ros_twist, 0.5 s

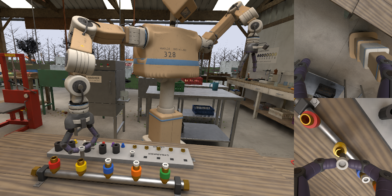R 332 -568 965, 0 1 -100, -25 97 1, 16, tips 0 -18 130, 0 15 130. L 303 359 1261, 0 0 -100, 0 -100 0, 126, tips 0 75 146, 0 -74 147. Base. Camera 848 -580 1275, -87 44 -23, 44 90 4

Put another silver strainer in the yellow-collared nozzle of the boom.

right_twist: {linear: {x: -0.001, y: -0.003, z: -0.002}, angular: {x: 0.00, y: -0.01, z: -0.02}}
right_gripper: {position: 0.001}
right_thumb: {thumb_x: 0.000, thumb_y: 0.000, thumb_z: 0.000}
right_index: {index_x: 0.000, index_y: 0.000, index_z: 0.000}
left_twist: {linear: {x: 0.000, y: 0.001, z: 0.000}, angular: {x: 0.00, y: 0.00, z: 0.00}}
left_gripper: {position: 0.126}
left_thumb: {thumb_x: 0.000, thumb_y: 0.000, thumb_z: 0.000}
left_index: {index_x: 0.000, index_y: 0.000, index_z: 0.000}
cmd_vel: {linear: {x: 0.000, y: 0.000}, angular: {z: 0.000}}
